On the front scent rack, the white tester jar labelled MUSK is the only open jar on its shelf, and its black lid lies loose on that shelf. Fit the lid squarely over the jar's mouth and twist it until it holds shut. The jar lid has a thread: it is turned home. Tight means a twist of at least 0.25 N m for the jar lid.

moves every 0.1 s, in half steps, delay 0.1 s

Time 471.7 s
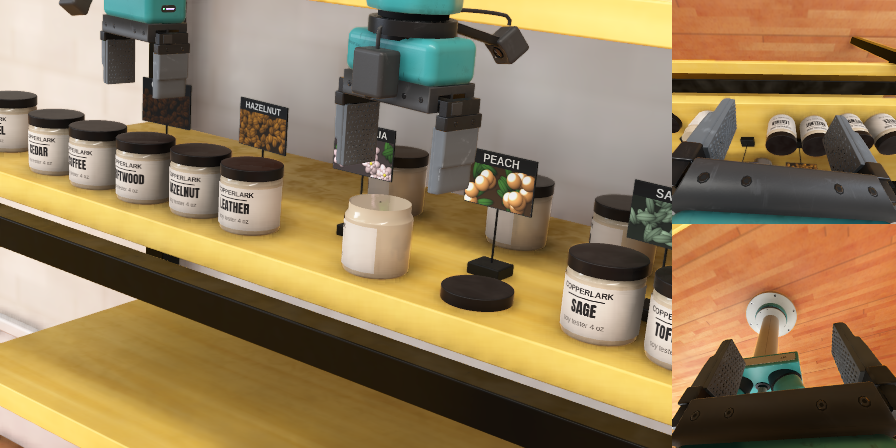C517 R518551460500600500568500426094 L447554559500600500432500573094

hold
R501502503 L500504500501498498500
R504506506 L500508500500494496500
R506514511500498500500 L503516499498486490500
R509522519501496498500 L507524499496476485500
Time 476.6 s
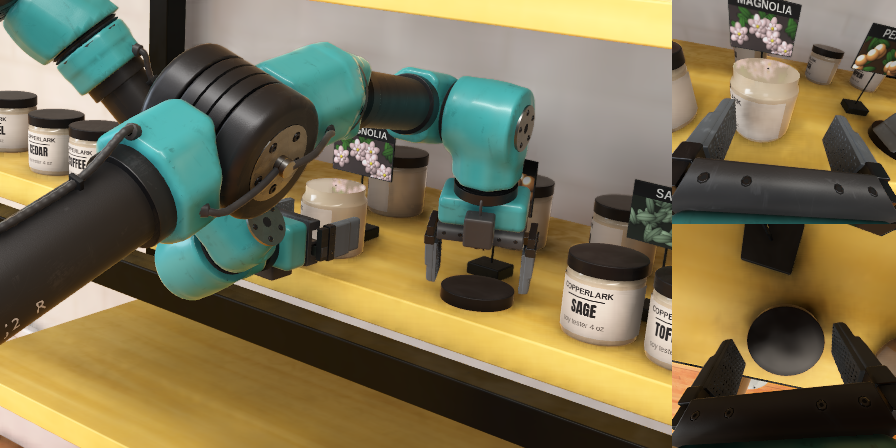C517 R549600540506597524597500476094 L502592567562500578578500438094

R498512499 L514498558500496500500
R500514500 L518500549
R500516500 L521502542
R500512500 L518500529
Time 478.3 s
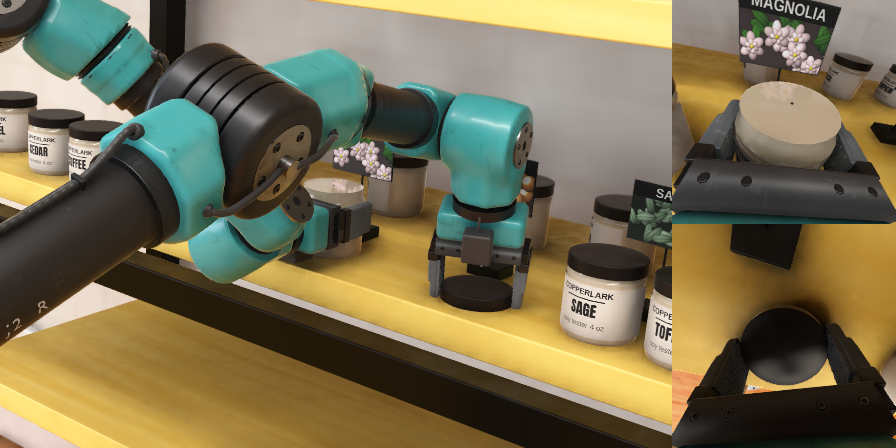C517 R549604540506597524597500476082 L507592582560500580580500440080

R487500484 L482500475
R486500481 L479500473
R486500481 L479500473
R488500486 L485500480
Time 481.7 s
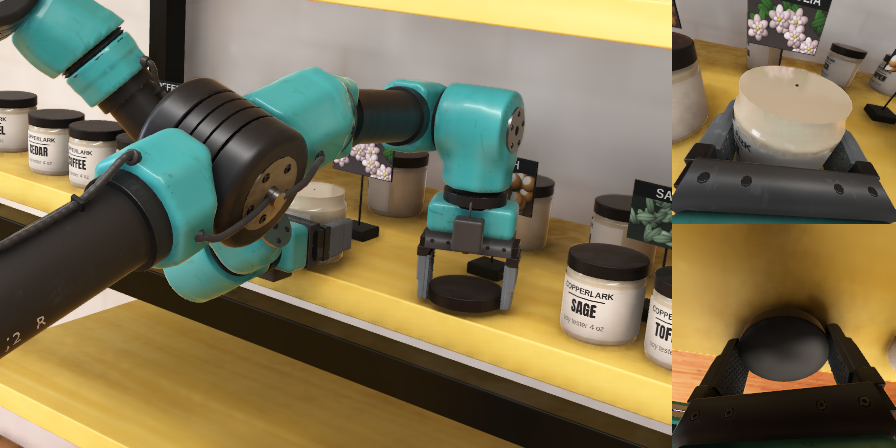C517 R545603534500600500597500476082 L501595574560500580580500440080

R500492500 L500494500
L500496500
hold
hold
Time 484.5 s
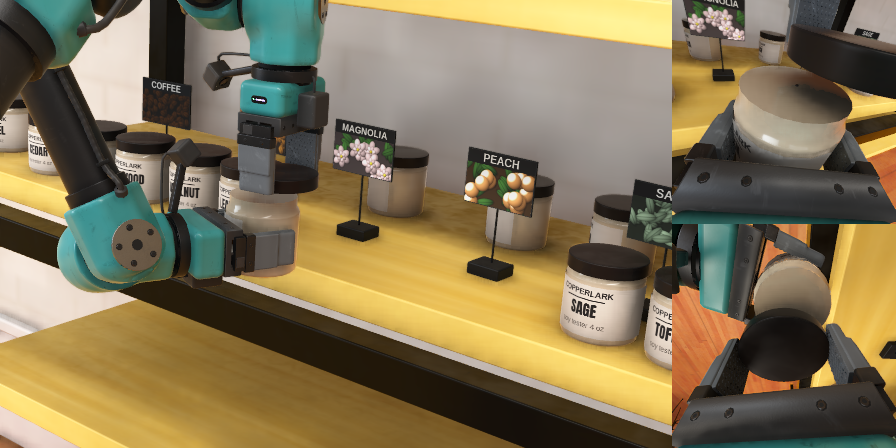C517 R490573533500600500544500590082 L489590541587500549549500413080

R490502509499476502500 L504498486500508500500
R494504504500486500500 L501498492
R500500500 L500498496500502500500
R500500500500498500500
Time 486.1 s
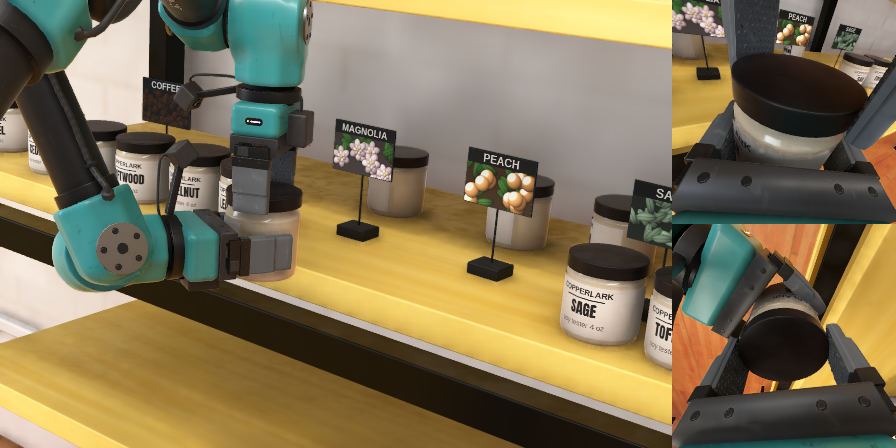C517 R487579534500600500524500597082 L489590538590500544544500410080

R500506500
R500504500500504500500
R500504500500528500500
R500504500500556500500
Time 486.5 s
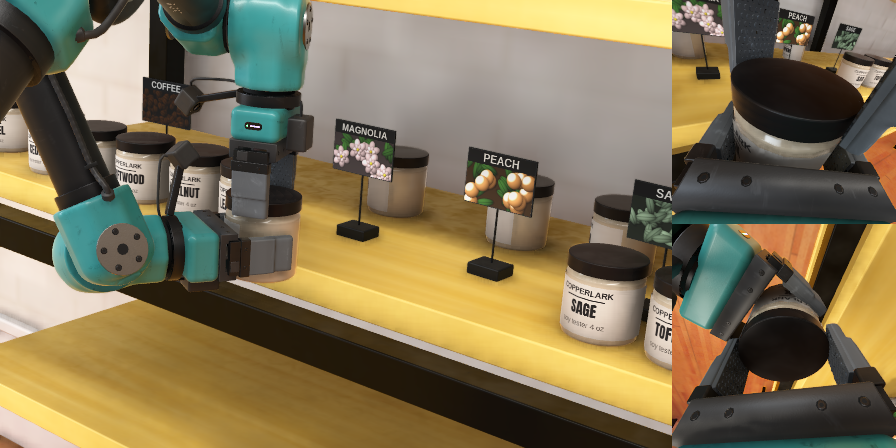C517 R487580534500600500528500596082 L489590538590500543543500410080

R501504498500578500500
R501504498501592498500
R498504499501596498500
R498504499500598500500
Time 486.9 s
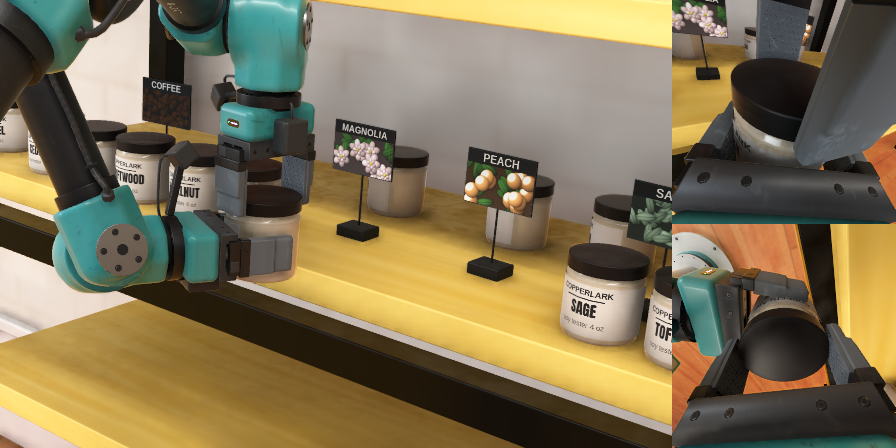C517 R487580534500600500577500563082 L489590538590500543543501410080

R500504500500596500500
R500504500500596500500
R498504499500598500500
R498504499500598500500
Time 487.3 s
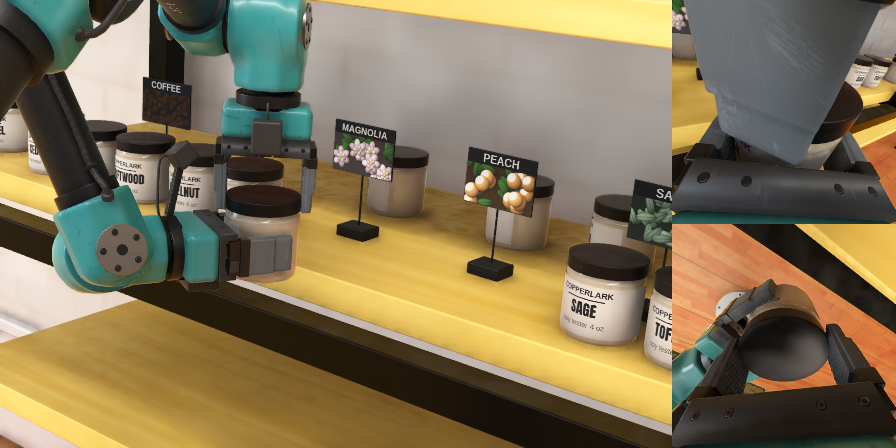C517 R487580534500600500600500506082 L489590538590500543543500410080

R498504499500598500500
R498504499500600500500
R498504499501598498500
R498502499501598498500
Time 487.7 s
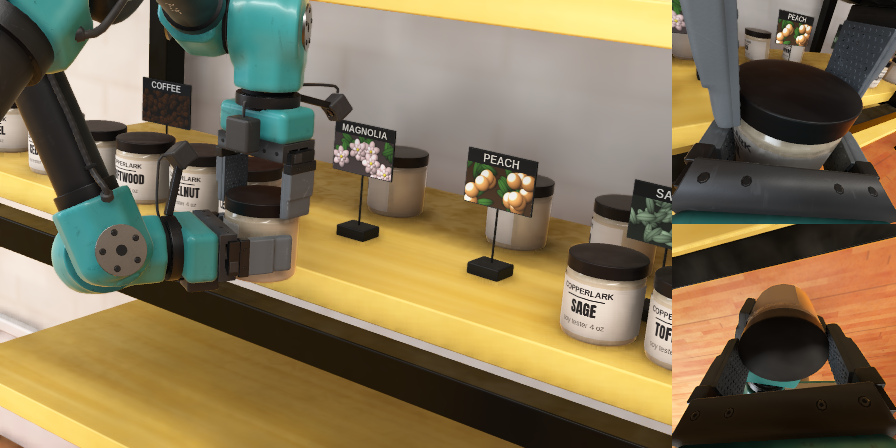C517 R486580534500600500578500438082 L489590538590500543543500410080

R499502502500600500500 L502498501
R499504502500598500500
R497504501500592500500
R497502501501582498500
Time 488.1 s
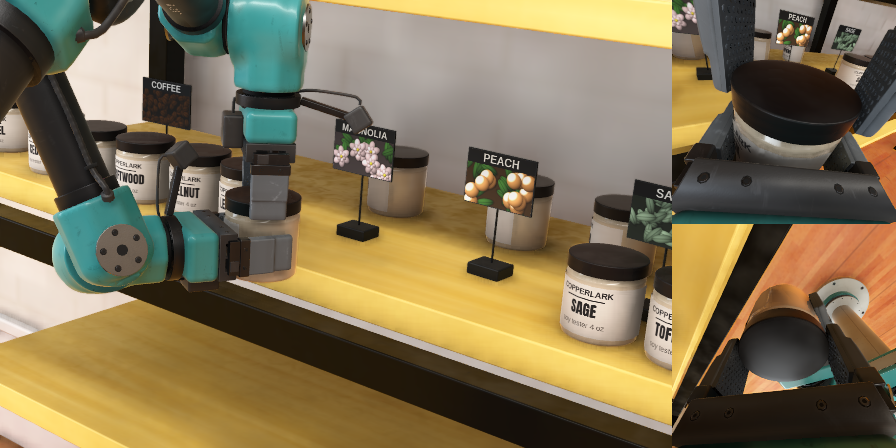C517 R487580534500600500509500400082 L489590538590500543543500410080

R497502501500564500500
R497502501500544500500
R498498499500524500500
R497494501
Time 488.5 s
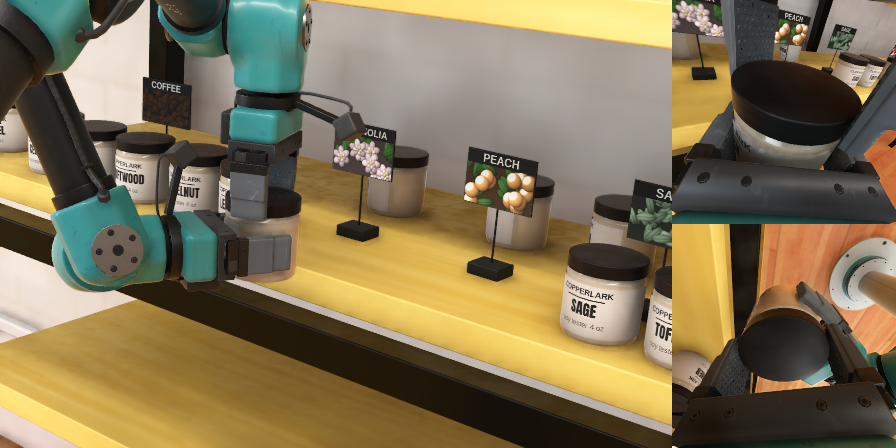C517 R487580534500600500472500404082 L489590538592500540540500408080

R499492502
hold
hold
R497496501500512500512
hold
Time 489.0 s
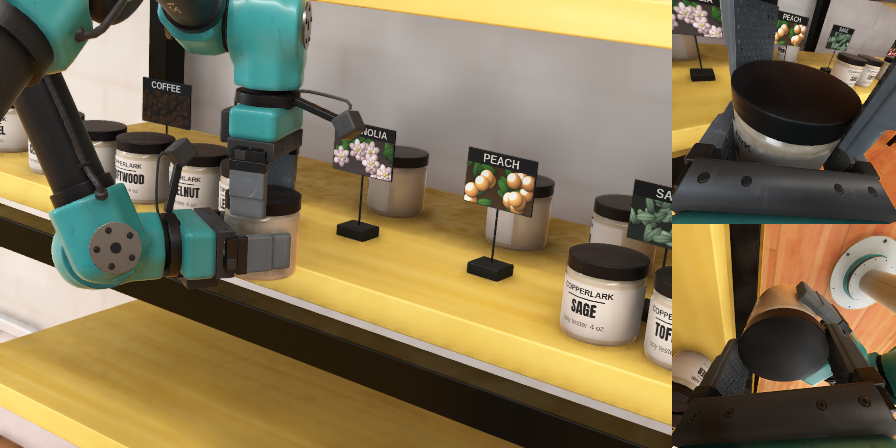C517 R487580534500600500471500404082 L489589538592500540540500408080

hold
hold
hold
R500494500
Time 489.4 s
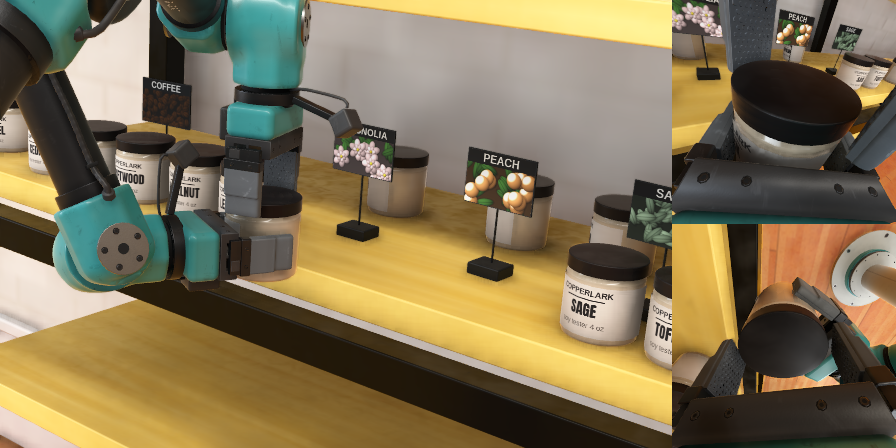C517 R486579534500600500467500406094 L490590538590500544544500410080

R501486498
R502472496 L498498506500498500500
R502462490 L497498512500494500500
R506456481 L498498525500488500500
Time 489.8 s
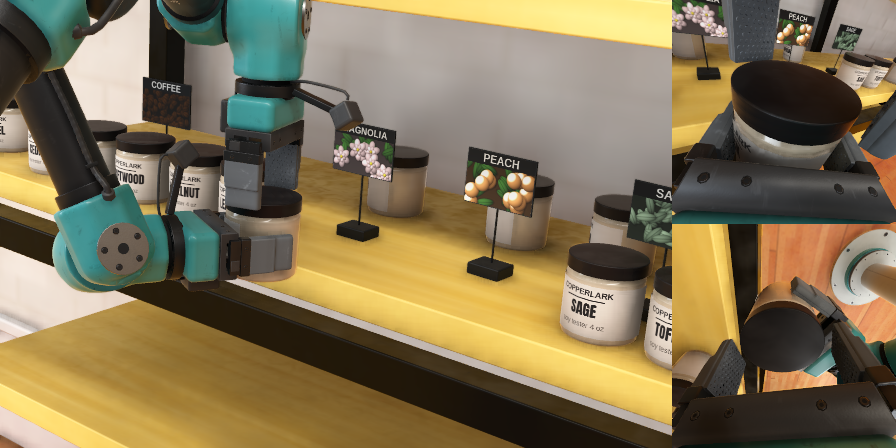C517 R486576534500600500466500406094 L489590538590500544544500410080

R512454472 L501500538500482500500
R517460466 L507502553500476500500
R524466460 L515502567500472500500
R530476456 L521504572500472500500
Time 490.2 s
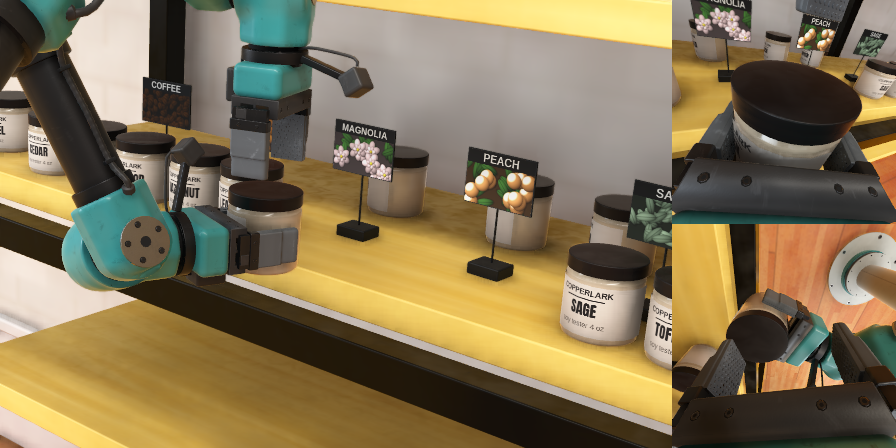C517 R489567528500600500466500406094 L490590546583500555555500417080

R534482456 L524504569501474498500
R538488458 L528506567500472500500
R539492460 L531504565500472500500
R537494466 L530506557500478500500
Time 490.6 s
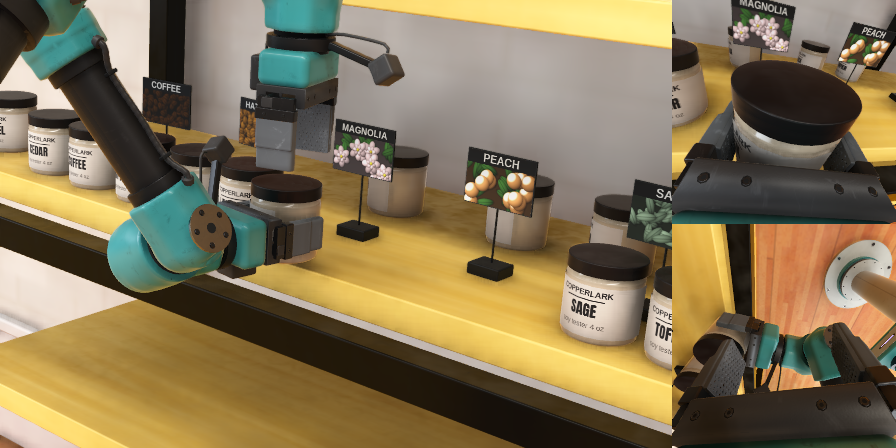C517 R496563519500600500466500406094 L495591562570500571571500430080

R534498471 L525508548502482501500
R526498481 L520506535
R514498488 L516506522
R507500494 L509506510
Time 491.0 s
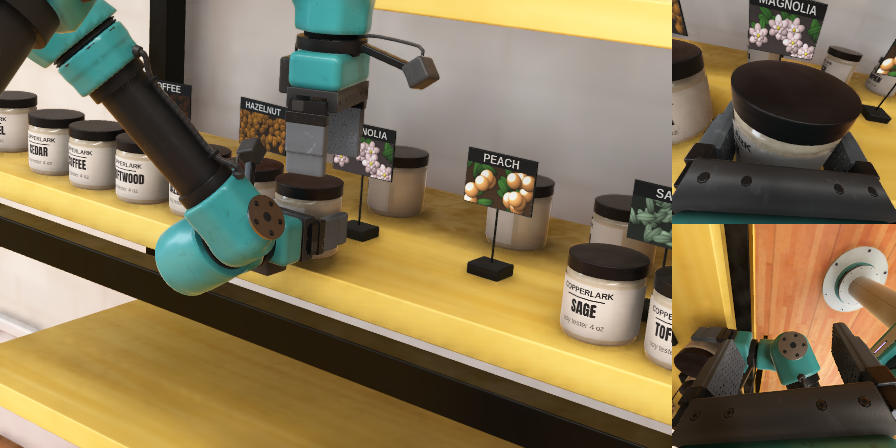C517 R503562513500600500466500406094 L500593573560500580580500440080

L504510502
L500510500
L500508500
hold
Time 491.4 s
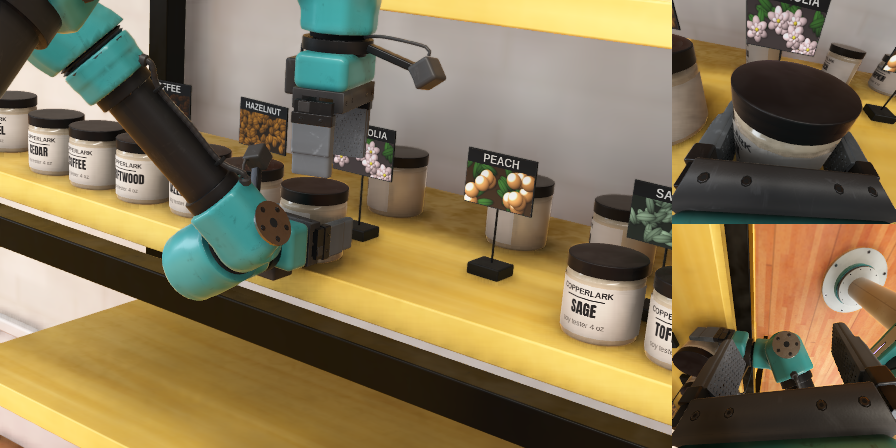C517 R504562512500600500466500406094 L501595574560500580580500440080

L500500500
hold
hold
L500500500500500500514
hold
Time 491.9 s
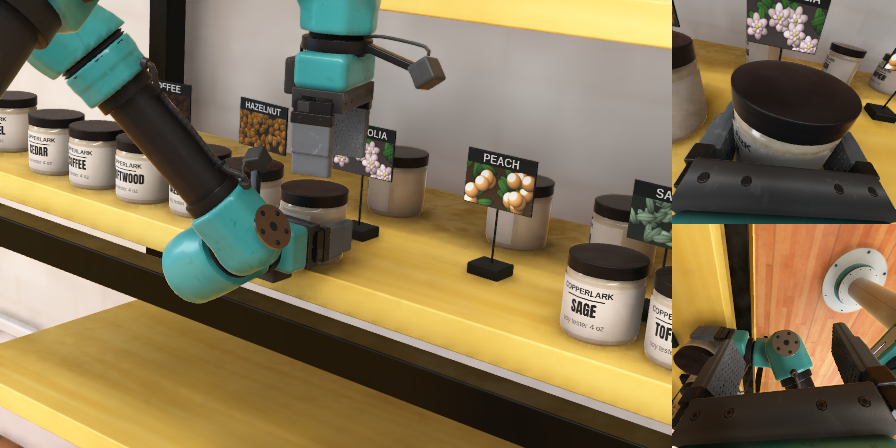C517 R504562512500600500466500406094 L501596574560500580580500440081

hold
hold
L497502497
L492502492
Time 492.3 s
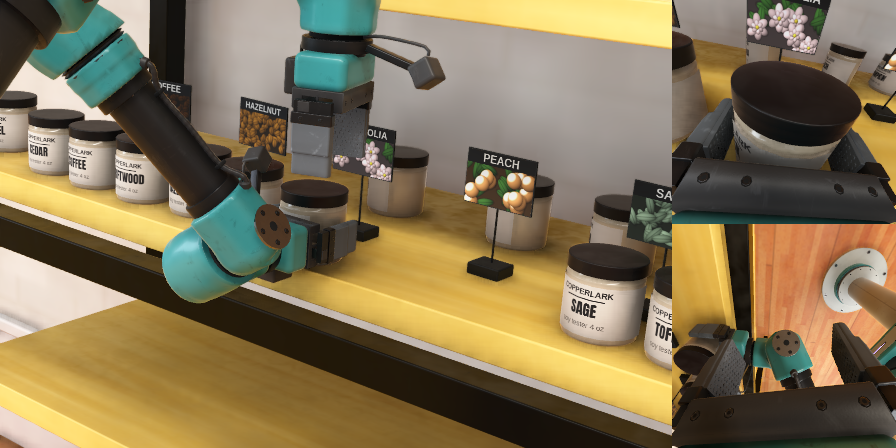C517 R504562512500600500466500406094 L501596574560500580580500440094

L486500483
L478498471
L472496459
L466494453
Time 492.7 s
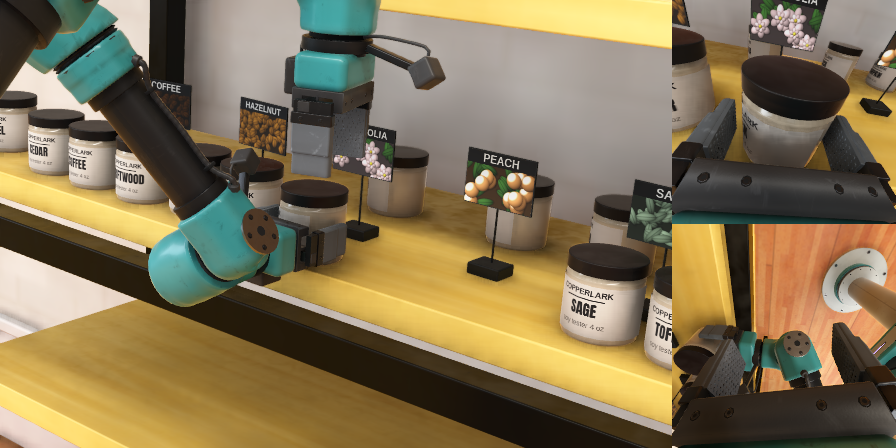C517 R504562512500600500466500406094 L498595569560500580580500440094

L462490451
L462488453
L465486454
L470484459
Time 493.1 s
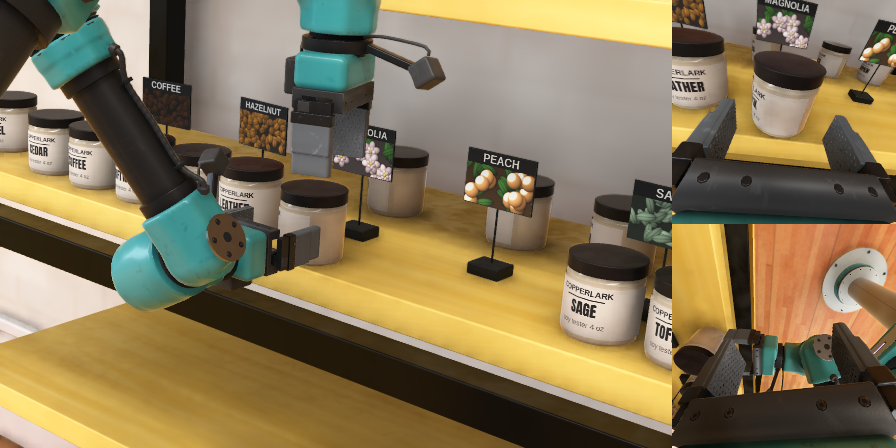C517 R504562512500600500466500406094 L490593558560500580580500440094

L477486468
L486490481
L493496491
hold
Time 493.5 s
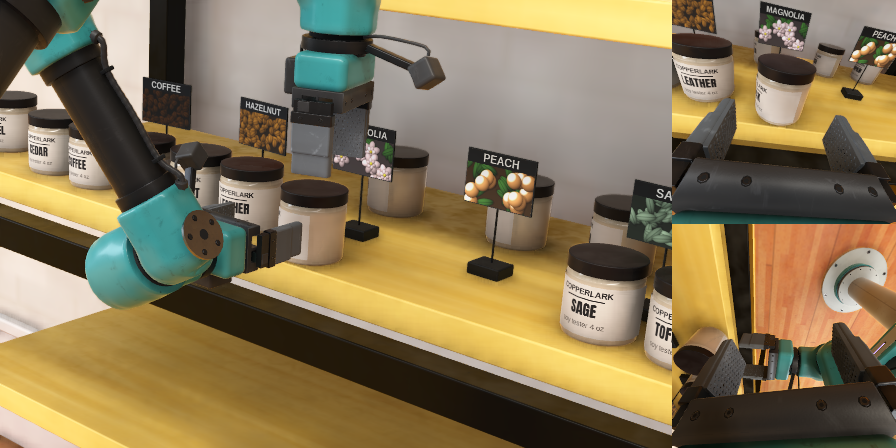C517 R504562512500600500466500406094 L485591552560500580580500440094

hold
hold
hold
hold
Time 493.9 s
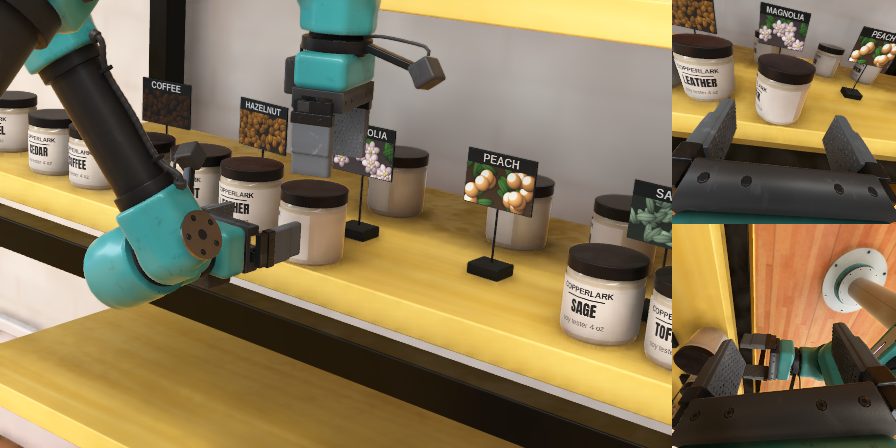C517 R504562512500600500466500406094 L485591552560500580580500440094

hold
hold
hold
hold
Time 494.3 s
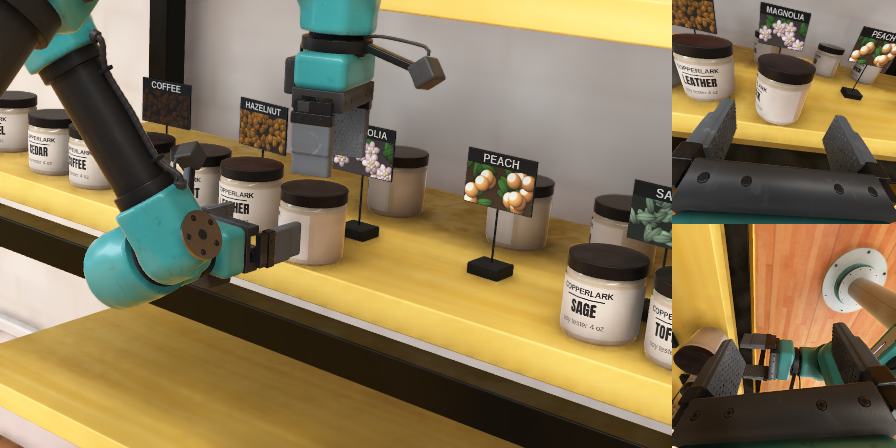C517 R504562512500600500466500406094 L485591552560500580580500440094

done
